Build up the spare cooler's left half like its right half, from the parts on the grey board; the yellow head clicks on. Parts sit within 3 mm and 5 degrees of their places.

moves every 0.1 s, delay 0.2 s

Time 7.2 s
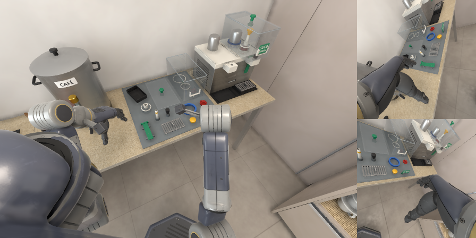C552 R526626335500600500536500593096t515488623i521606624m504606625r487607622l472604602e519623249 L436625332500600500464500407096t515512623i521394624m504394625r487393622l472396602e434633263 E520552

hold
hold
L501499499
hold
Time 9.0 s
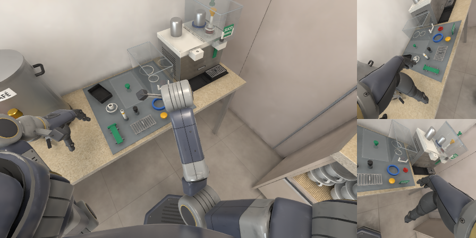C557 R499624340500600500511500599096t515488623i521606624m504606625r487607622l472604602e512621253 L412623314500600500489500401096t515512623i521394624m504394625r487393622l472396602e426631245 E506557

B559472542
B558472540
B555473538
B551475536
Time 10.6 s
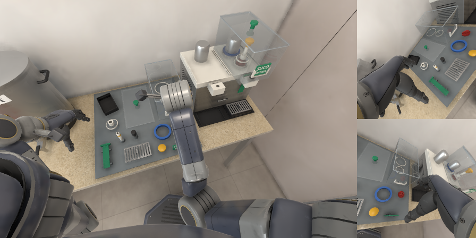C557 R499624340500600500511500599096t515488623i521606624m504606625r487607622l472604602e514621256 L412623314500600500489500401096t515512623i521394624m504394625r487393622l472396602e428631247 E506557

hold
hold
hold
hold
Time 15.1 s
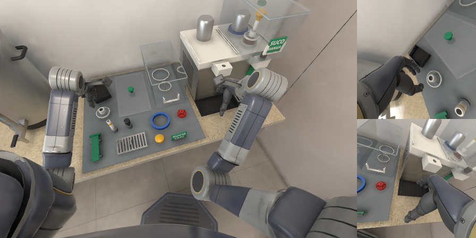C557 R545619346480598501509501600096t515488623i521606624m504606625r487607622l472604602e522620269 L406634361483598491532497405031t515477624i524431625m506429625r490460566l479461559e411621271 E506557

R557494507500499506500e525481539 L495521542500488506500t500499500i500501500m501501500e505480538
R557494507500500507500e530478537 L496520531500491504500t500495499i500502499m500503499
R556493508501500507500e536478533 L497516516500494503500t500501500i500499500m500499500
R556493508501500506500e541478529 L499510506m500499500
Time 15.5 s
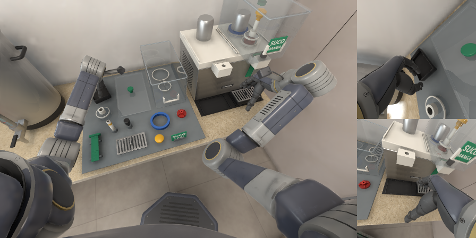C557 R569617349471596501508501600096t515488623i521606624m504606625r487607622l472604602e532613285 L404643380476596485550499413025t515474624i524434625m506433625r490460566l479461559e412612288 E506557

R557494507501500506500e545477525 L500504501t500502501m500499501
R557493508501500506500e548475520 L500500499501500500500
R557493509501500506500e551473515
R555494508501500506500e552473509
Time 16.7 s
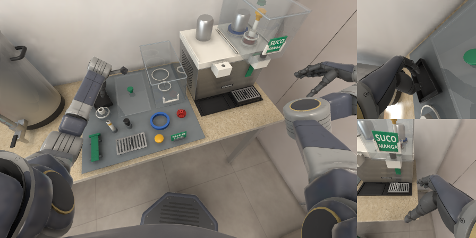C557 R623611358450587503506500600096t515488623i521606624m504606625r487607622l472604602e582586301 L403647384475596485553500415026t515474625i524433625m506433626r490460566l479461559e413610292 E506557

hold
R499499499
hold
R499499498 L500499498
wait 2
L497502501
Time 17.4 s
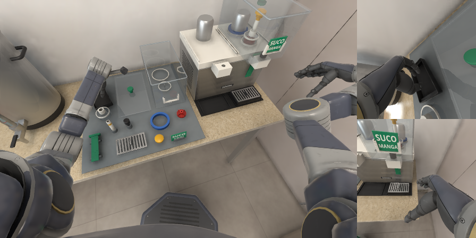C557 R623611357450587503506500600096t515488623i521606624m504606625r487607622l472604602e582586301 L403647383475596485553500415026t515474625i524433625m506433626r490460566l479461559e413610292 E506557

L493505503
L487509505
L483512508
L482514509
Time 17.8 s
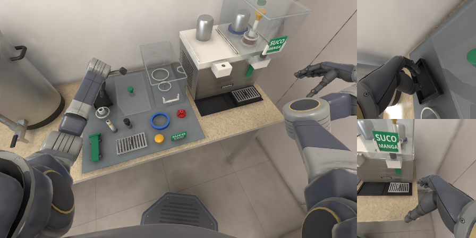C557 R623611357450587503506500600096t515488623i521606624m504606625r487607622l472604602e582586301 L401649385475595484553500415026t515474625i524433625m506433626r490460566l479461559e413610293 E506557

L484514510
L488511511
L491507511
L492503511
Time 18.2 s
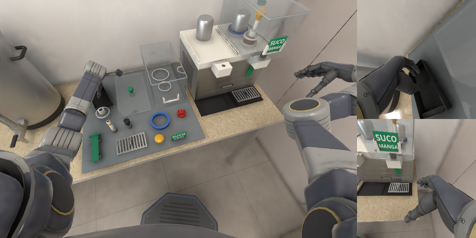C557 R623611357450587503506500600096t515488623i521606624m504606625r487607622l472604602e582586301 L394655389475595484553500415026t515474625i524433625m506433626r490460566l479461559e413607295 E506557

L492500511
L492499510
L493499508
L497497504
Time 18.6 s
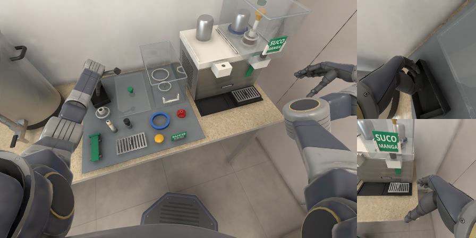C557 R623611357450587503506500600096t515488623i521606624m504606625r487607622l472604602e582586301 L390657395475595484553500415026t515474625i524433625m506433626r490460566l479461559e415603300 E506557

L501495498
L505490491
L510486483
L515484477
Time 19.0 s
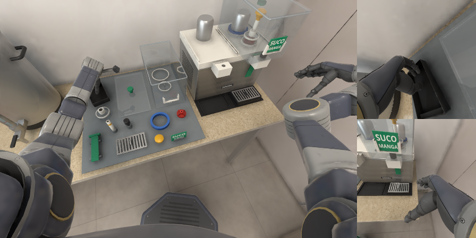C557 R623611357450587503506500600096t515488623i521606624m504606625r487607622l472604602e582586301 L389655396475596484553500415026t515474625i524433625m506433626r490460566l479461559e415601302 E506557

L519485473
L522488471500499499500
L522492471e499514483
L517496477499499500500
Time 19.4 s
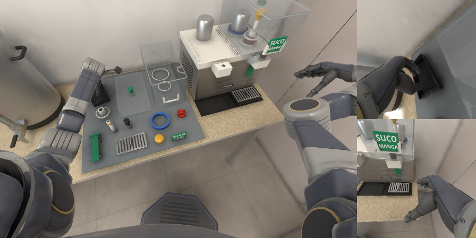C557 R623611357450587503506500600096t515488623i521606624m504606625r487607622l472604602e582586301 L396649386475596485553501415026t515474625i524433625m506433626r490460566l479461559e413608294 E506557

L511498485
L506499493
hold
hold
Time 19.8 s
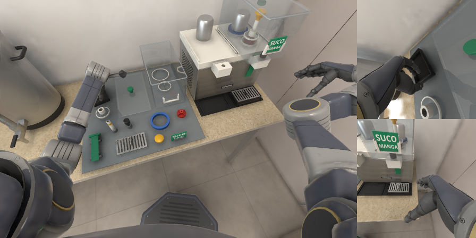C557 R623611358450587503506500600096t515488623i521606624m504606625r487607622l472604602e582586301 L403647378475596485554500416026t515474625i524433625m506433626r490460566l479461559e413613288 E506557

hold
L499502499
L498505500500501500500
L497510500
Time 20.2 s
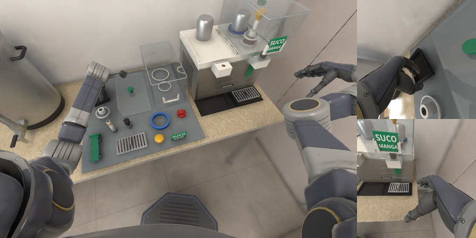C557 R623611357450587503506500600096t515488623i521606624m504606625r487607622l472604602e582586301 L403647378475596484554500416026t515474625i524433625m506433626r490460566l479461559e413613288 E506557

L497514500500501500500
L497516500
L498515499500501499500
L499511499
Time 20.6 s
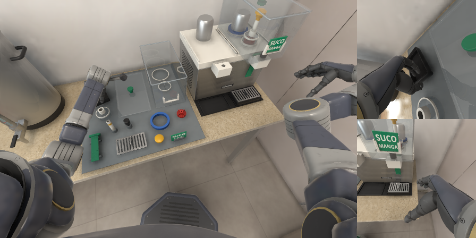C557 R623611357450587503506500600096t515488623i521606624m504606625r487607622l472604602e582586301 L402652378475596484553500415026t515474625i524433625m506433626r490460566l479461559e413614287 E506557

L500507499
hold
hold
hold
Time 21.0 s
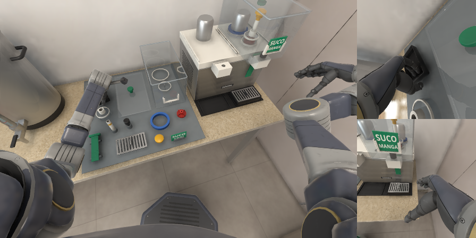C557 R623611357450587503506500600096t515488623i521606624m504606625r487607622l472604602e582586301 L402657378476596484552499415026t515474625i524433625m506433626r490460566l479461559e414615286 E506557

Lt500493500i500503501m500506500
hold
Li500505500m500506499
Lt500494500i500507500m500506500
Lt500495500i500506500m500505500
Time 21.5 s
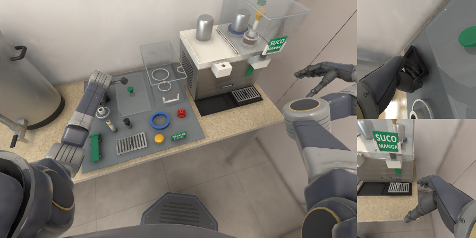C557 R623611358450587503506500600096t515488623i521606624m504606625r487607622l472604602e582586301 L402657378476596485552500415017t515468625i524435626m506438626r490460566l479461559e414615286 E506557

Lt500495500i500506500m500505500
Lt500499499i500507499m500500499
Lt500497499i500502499m500502499
Lt502479492i498509496m500510495r500500499l500500499
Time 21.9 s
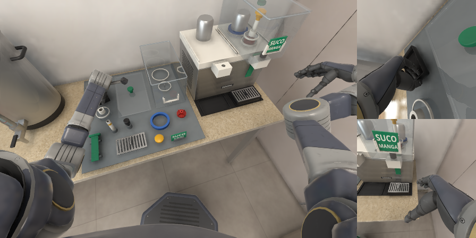C557 R623611358450587503506500600096t515488623i521606624m504606625r487607622l472604602e582586301 L402657378476596485552500415008t515465625i524442626m506442626r490460566l479461559e414615286 E506557

Lt505462481i496516492m499518491r500500497l501500497
Lt507453471i495523489m498522487
Lr500500497l501499497
Lt507455472m498522487r500500497
Ll500500498
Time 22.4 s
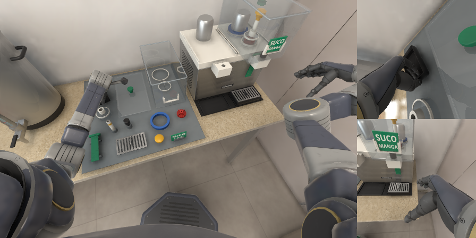C557 R623611357450587503506500600096t515488623i521606624m504606625r487607622l472604602e582586301 L402657378476596484552499415004t515463624i523443625m507443625r490460563l479461557e414615286 E506557

Lr500500497l500500498
hold
Lr500499497l500499498
L500497499
L500491498500501500500
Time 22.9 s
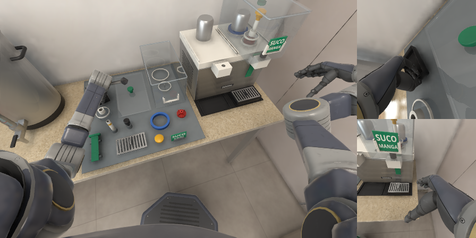C557 R623611357450587503506500600096t515488623i521606624m504606625r487607622l472604602e582586301 L402657378476596485552500415004t515463624i523443625m505443625r490460559l479460554e414616286 E506557

L503480496500503500500r499499499l500499499
L509468492500507500500e493497498
L517460488500511500500e491497495
L524456483500514499500t507456473i495524488m499523486r500499499l500499499
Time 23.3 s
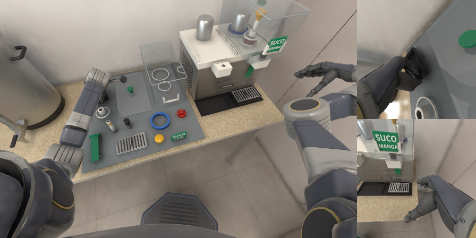C557 R623611357450587503506500600096t515488623i521606624m504606625r487607622l472604602e582586301 L403651377475596485549499413004t515462624i523443626m505443625r490459557l478459552e413615285 E506557

L530457479500516499500
L533459477499516499500
L536462477499516499500
L538464477500517499500e496495505
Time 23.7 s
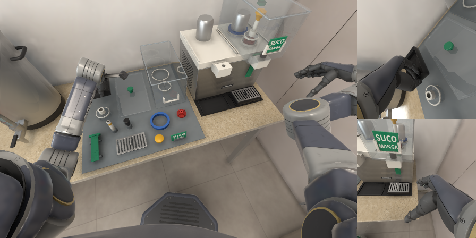C557 R623611357450587503506500600096t515488623i521606624m504606625r487607622l472604602e582586301 L414633370473596491529499404004t515462624i525444625m507443625r490458556l478458551e410615282 E506557

L540466477500517499500e497493508
L541468476499516499500e500492512
L544471477499516499500e503491516
L545473478499516499500e505490519
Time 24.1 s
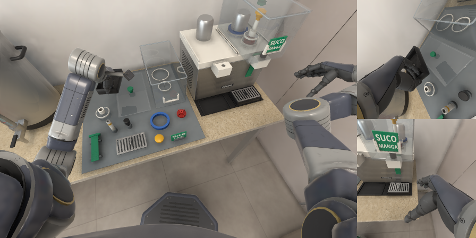C557 R623611358450587503506500600096t515488623i521606624m504606625r487607622l472604602e582586301 L431617360473596498504499400004t515462624i525444625m507443625r490458556l478458551e409614283 E506557

L547476478499516499500e508490522
L549479479500517499500e511490523
L550483480500517498500e515490523
L551487481499516498500e518490523
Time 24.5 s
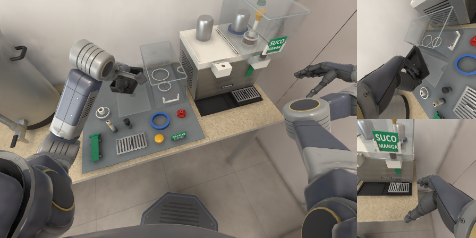C557 R623611358450587503506500600096t515488623i521606624m504606625r487607622l472604602e582586301 L450607350474596504480498402004t515462624i525444625m507443625r490458556l478458551e411610291 E506557

L552492482499516499500i494523488m498524485r500499500
R499499499 L554497484500516499500
L554503487500516499500
L553509490500516499500
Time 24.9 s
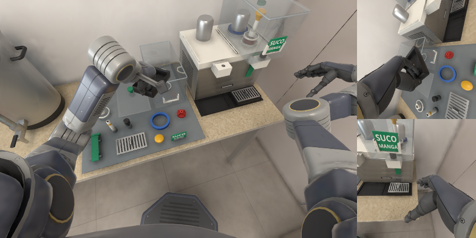C557 R623611358450587503506500600096t515488623i521606624m504606625r487607622l472604602e582586301 L473602343477597509456498410004t515462624i524443625m506443625r490457556l478458551e419606300 E506557

L551515492500516498500e520502506
L549520494500516498500e516505502
L547525498500516498500
L545530501500517498500
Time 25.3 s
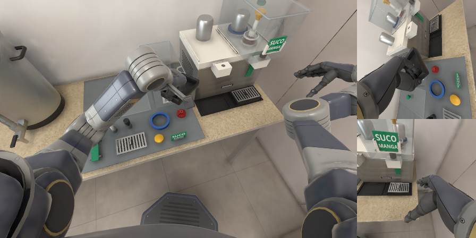C557 R623611358450587503506500600096t515488623i521606624m504606625r487607622l472604602e581586301 L497607339481597514436498424004t515462624i522443626m506443625r490457556l478458551e429606305 E506557

L541534503500517499500
L538537506500516498500
L534541509500516498500
L530544511500516498500t507457474e504506495
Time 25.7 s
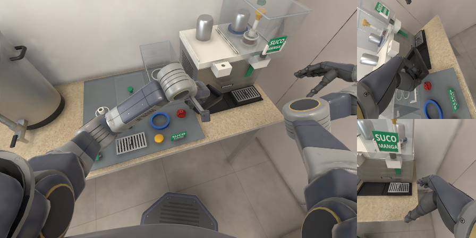C557 R623611358450587503506500600096t515488623i521606624m504606625r487607622l472604602e581586301 L517621339486597517418498442004t515462624i522443626m506443625r490457556l478458551e436609304 E506557

L524544514501516498500
L517544517501515498500
L510537516500511498500
L503525512500507498500
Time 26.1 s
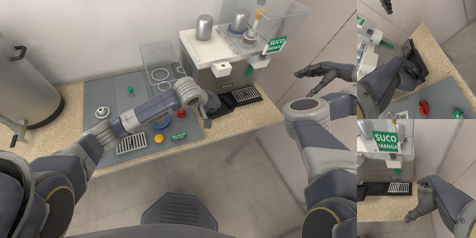C557 R623611358450587503506500600096t515488623i521606624m504606625r487607622l472604602e581586301 L530640345491598520407499464004t515462624i522443625m506443625r490457556l478458551e439612302 E506557

L499513507
L498505503
L499500501501500500500
Lm499524484
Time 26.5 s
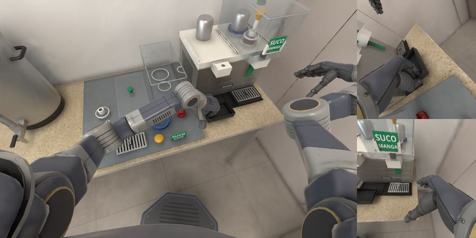C557 R623611357450587503506500600096t515488623i521606624m504606625r487607622l472604602e581586301 L532650349495598520404500472004t515462624i522443625m506443625r490457556l478458551e440613301 E506557

hold
L498499499
L498499500
L498499506500501499500
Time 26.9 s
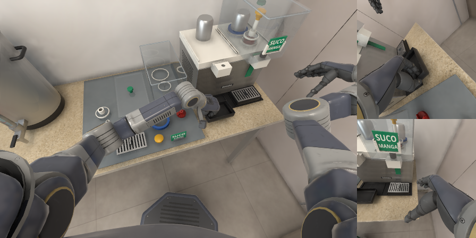C557 R623611357450587503506500600096t515488623i521606624m504606625r487607622l472604602e581586301 L532650349494598520404500472004t515462624i522443625m506443625r490457556l478458551e440613301 E506557

L498499513
L497499520500502500500
L496500525500503500500
L496499525
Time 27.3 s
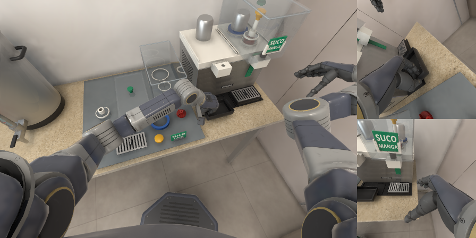C557 R623611358450587503506500600096t515488623i521606624m504606625r487607622l472604602e581586301 L532650353495598520404501473004t515462624i522443625m506443625r490457556l478458551e440612302 E506557

L496500520501502500500
L497501513
L498503508500500500500
L499506503500500501500
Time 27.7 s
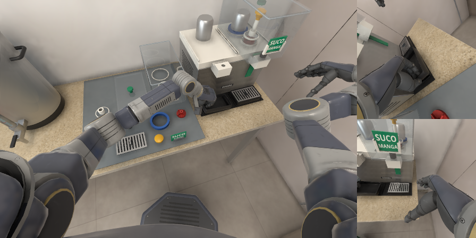C557 R623611357450587503506500600096t515488623i521606624m504606625r487607622l472604602e581586301 L531650364495598521403500477004t515462624i522443625m506443625r490457556l478458551e443608306 E506557

L500507501500499502500
L501506502500497501500
L502503504500496500500
L503502504500496500500e506494504
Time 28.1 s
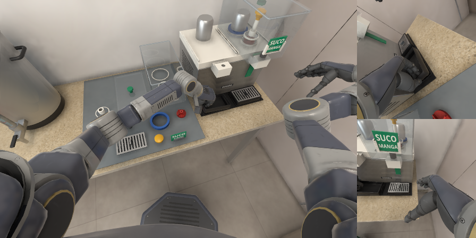C557 R623611357450587503506500600096t515488623i521606624m504606625r487607622l472604602e581586301 L531653366493598520403498476004t515462624i522443625m506443625r490457556l478458551e445607307 E506557

L502503503500497500500t506458475
L500504502
L499504501501502500500
L498502501501503500500
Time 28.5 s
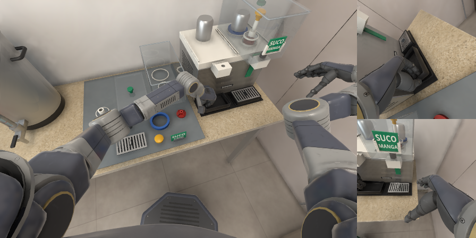C557 R623611357450587503506500600096t515488623i521606624m504606625r487607622l472604602e581586301 L532655368492598520404498471004t515463624i522443625m506443625r490457556l478458551e447606308 E506557

L498501501501504500500
L498502500503503501500
L498503498506502502500
L498503497505501501500
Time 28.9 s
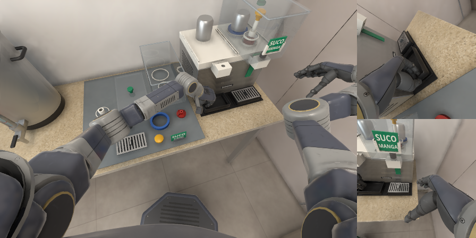C557 R623611357450587503506500600096t515488623i521606624m504606625r487607622l472604602e581586301 L532656368493597522403498476004t515463624i522443625m506444625r490457556l478458551e447606308 E506557

L498503497503501501500
L498502498502501500500
L498501498
hold
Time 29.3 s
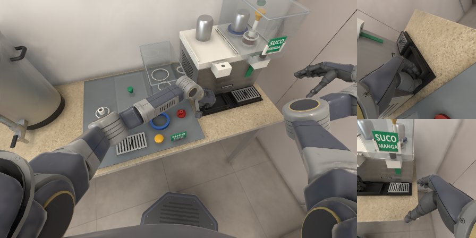C557 R623611358450587503506500600096t515488623i521606624m504606625r487607622l472604602e581586301 L532658368491596528403498477004t515463624i522443625m506444624r490457556l478458551e446607307 E506557

L499501498
hold
hold
L499499499500500500500
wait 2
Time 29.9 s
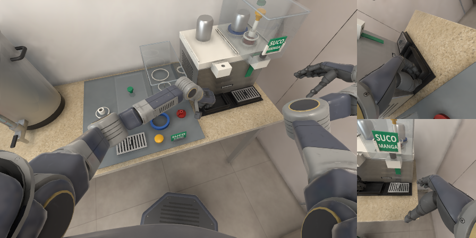C557 R623611358450587503506500600096t515488623i521606624m504606625r487607622l472604602e581586301 L531658368492596528403499477004t515463624i522443625m506444624r490457556l478458551e445608306 E506557

hold
L499500499t502472488i498514494m500515492
L499501499t500495499i500503499m500503499
L499501498500500501500t500501500i500499500m498499500
Lt500501499i500497500m496497500
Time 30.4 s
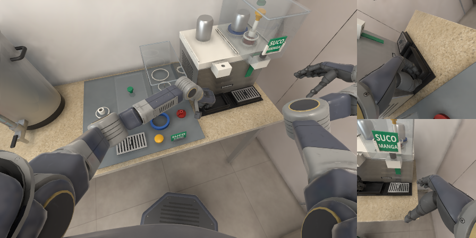C557 R623611357450587503506500600096t515488623i521606624m504606625r487607622l472604602e581586301 L531658368492596528403499477004t515463624i522443625m507444625r490457556l478458551e445608306 E506557

Lt500502499i500496500m499497500
Lt500506499i500493500m500494500r500501501l500501501
Lt500509500i501489500m500492500r500500503l501502504
Lt500506500i501488500m500494500r500501504l500501503
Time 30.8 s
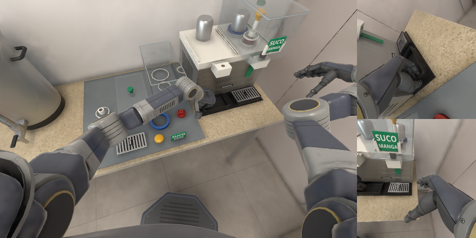C557 R623611358450587503506500600096t515488623i521606624m504606625r487607622l472604602e581586301 L531658368492596528403498477010t515466624i522442625m506441625r490457556l478458551e445608307 E506557

Li502490501r500501503l501502505
Lt500499500i502492501r500503504l500500503
Lr500502504l500500503
Li501495501r500502503l500500502
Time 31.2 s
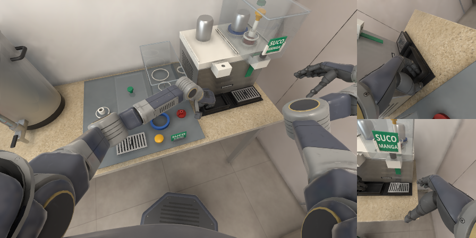C557 R623611358450587503506500600096t515488623i521606624m504606625r487607622l472604602e581586301 L531658368491596528403498477025t515473624i523432624m506434625r490458560l478460555e445608307 E506557

Lr500500502
Li501497502r500500502
L500500499i501498502l501500501
L500498499r500499501
L499496498i501498501l500501501
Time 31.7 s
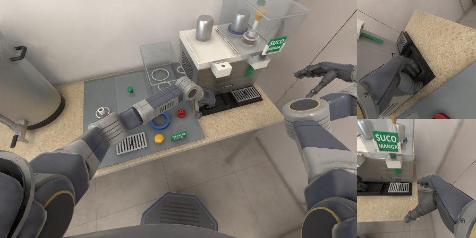C557 R623611358450587503506500600096t515488623i521606624m504606625r487607622l472604602e581586301 L531658368492596528403498477025t515472624i524430625m506434625r490460565l478460558e445608307 E506557

L500490497l500501501
L500485497i499504499
L500483497i499505499
L499485497
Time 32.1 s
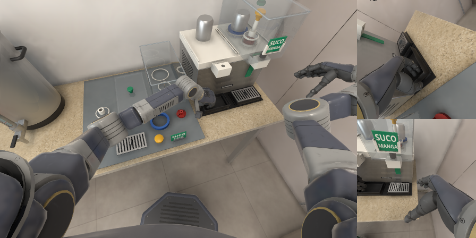C557 R623611357450587503506500600096t515488623i521606624m504606625r487607622l472604602e581586301 L531656367491596528403498477026t515472624i525429627m506434625r490460566l478461560e445607307 E506557

L499488498
L499493498
hold
L499498499
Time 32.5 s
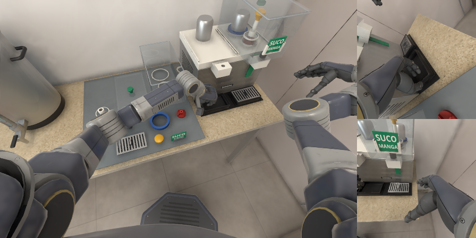C557 R623611357450587503506500600096t515488623i521606624m504606625r487607622l472604602e581586301 L532650366491596528403498477024t515472624i524433626m506434625r490460566l479461560e444606308 E506557

hold
hold
hold
hold
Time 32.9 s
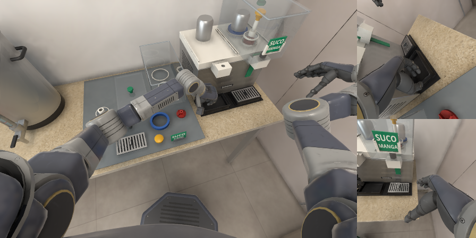C557 R623611357450587503506500600096t515488623i521606624m504606625r487607622l472604602e581586301 L532649366491596528403498477024t515472624i524434626m506434625r490460566l479461560e444606308 E506557

L498500499
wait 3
Lt500501500i500499500
Lt500507502i499491502m500506496
Lt500520502i497477502m499518481
Lt500532500i495468499m500521465
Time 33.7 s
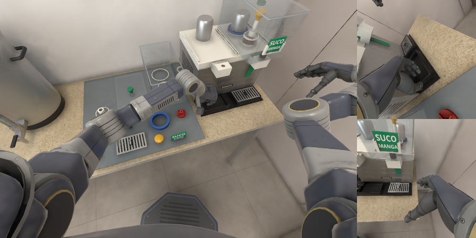C557 R623611357450587503506500600096t515488623i521606624m504606625r487607622l472604602e581586301 L532649366491596528403498477024t515473624i524433626m506434625r490460566l479461560e444606308 E506557

Lt500531497i494472496m501514462
Lt500521497i494483496m501504471
Li496493498
Lm500500493
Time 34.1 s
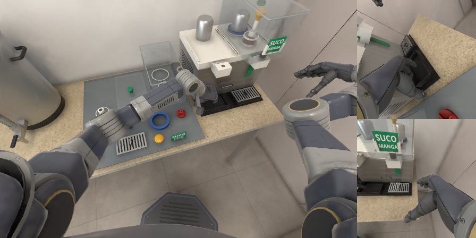C557 R623611357450587503506500600096t515488623i521606624m504606625r487607622l472604602e581586301 L532649366491596528403498477064t515506624i518398625m506456585r490460566l479461560e444606308 E506557

hold
L498498499t500494501i500506502
L497494498t500485502i500512502
L492491495t500485501i500511501
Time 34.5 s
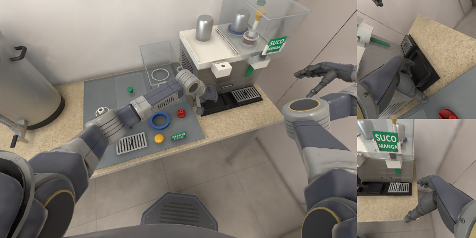C557 R623611357450587503506500600096t515488623i521606624m504606625r487607622l472604602e581586301 L532649366491596528403498477072t515512623i515394624m506456574r490460566l479461560e444606308 E506557

L484489490t500488500i500511500
L475489485501500500500t500490500i500510500
L465490479502500500500t500487500i500512500e469512483
L457492475502499500500t500487500i500511500e465515476
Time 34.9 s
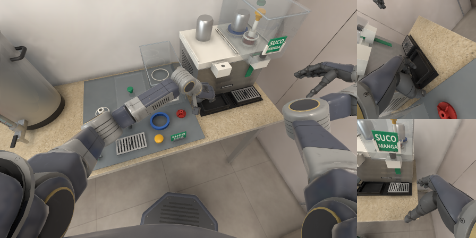C557 R622611357450587503506500600096t515488623i521606624m504606625r487607622l472604602e581586301 L527645363491595529403498477047t515495625i515409625m506456574r490460566l479461560e440607307 E506557

L452496473502499501500t500490500i500511500
L450498471503499501500t500491500i500512500
L450499471504499501500t500492500i500512500
L450499471504499502500t500492500i500506500e476518449
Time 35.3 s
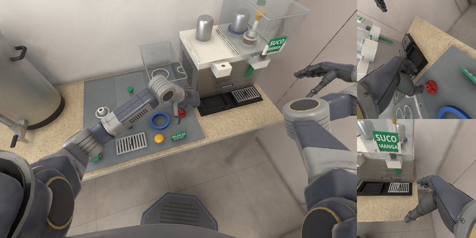C557 R623611357450587503506500600096t515488623i521606624m504606625r487607622l472604602e581586301 L508642353491594532403499476025t515481625i515424626m506456574r490460566l479461560e426614296 E506557

L450500470503499502500t500496500i500505500
L452501471503499501500t500498499i500504499e495518439
L457500475503500501500t501491497i501512497m500500499r500500499l500500498
L460499477503500502500t500499500i499501500m500500501r500500501l501500500e487499456
